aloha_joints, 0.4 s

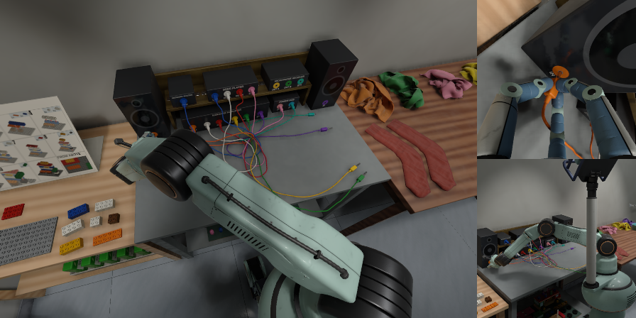R joints -44 66 65 84 -48 7, 628 408 48, 85 -15 -51, 10 -89 43, 8, tips 0 -14 146, 6 4 146, -12 9 146. Torso joints 260. Base. Head -15 58. Camera 40 192 714, 51 -14 -85, -26 -97 0
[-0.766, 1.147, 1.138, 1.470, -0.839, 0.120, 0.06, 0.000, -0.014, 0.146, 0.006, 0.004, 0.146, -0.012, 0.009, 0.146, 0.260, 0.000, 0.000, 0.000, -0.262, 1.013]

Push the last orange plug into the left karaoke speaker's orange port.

[-0.748, 1.180, 1.060, 1.500, -0.822, 0.060, 0.00, 0.000, 0.002, 0.138, -0.013, -0.008, 0.132, 0.009, -0.005, 0.132, 0.260, 0.000, 0.000, 0.000, -0.260, 1.011]
